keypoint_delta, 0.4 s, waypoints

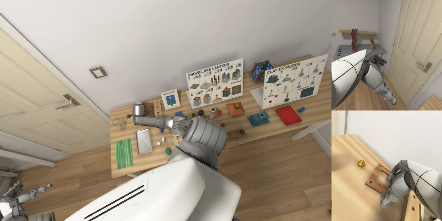R -369 1031 602, 0 100 0, -37 0 93, 22, tips 15 23 122, 17 77 123, 6 47 80, -11 44 71. L -643 595 41, -10 72 68, 99 11 3, 104, tips 9 10 133, 25 -112 135, 6 -113 135, -11 -113 131. Base. Camera 1853, -13 86 50, 99 15 0

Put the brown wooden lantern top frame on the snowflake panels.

R499540501499501503502501494t500500500i500499500m500500500r500499500 L500500500 B500500500
